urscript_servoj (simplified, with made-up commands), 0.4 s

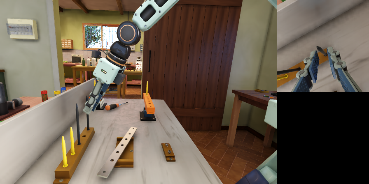R joints 8 39 5 95 -9 17 8, 694 -50 119, 49 -4 -87, -8 -100 0, 22. Torso joints 346. Base. Camera 457 424 293, 14 -97 -22, -99 -15 3
servoj([0.1397, 0.6768, 0.0860, 1.6606, -0.1619, 0.2939, 0.1352])
rq_move(214)
set_torso([0.346])
set_base([0.000, 0.000, 0.0000])

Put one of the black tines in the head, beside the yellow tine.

servoj([0.1310, 0.7393, 0.0760, 1.6197, -0.1646, 0.2686, 0.1379])
